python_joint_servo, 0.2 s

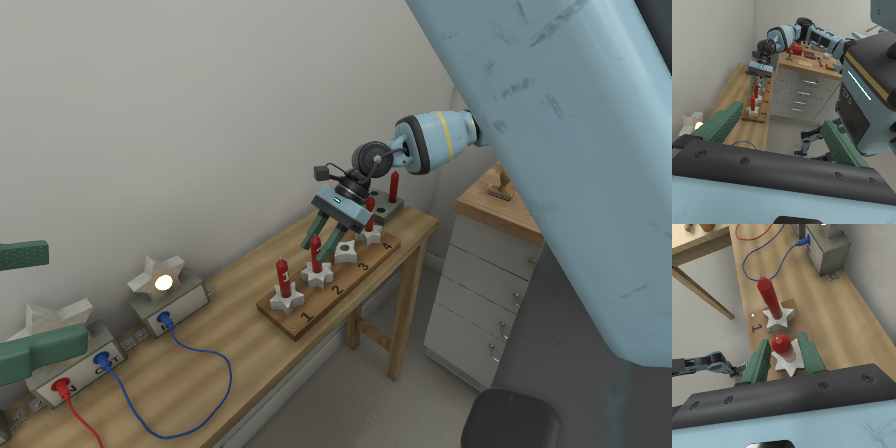R joints 122 49 -103 101 -61 39 -42, 549 -119 105, 16 71 -69, 98 -22 0, 38. L joints 98 46 -25 83 -50 101 -44, 494 250 370, -16 -90 -40, -99 17 1, 110. Torso joints 389. Base. Camera 218 255 566, 47 -63 -62, -81 -59 -1
right.servo_j([2.123, 0.859, -1.806, 1.771, -1.057, 0.685, -0.729])
right.gripper.move(0.038)
left.servo_j([1.718, 0.797, -0.443, 1.453, -0.866, 1.770, -0.775])
left.gripper.move(0.110)
torso.move(0.389)
base.move(0.000, 0.000, 0.000)

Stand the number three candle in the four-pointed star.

right.servo_j([2.126, 0.866, -1.804, 1.775, -1.055, 0.690, -0.731])
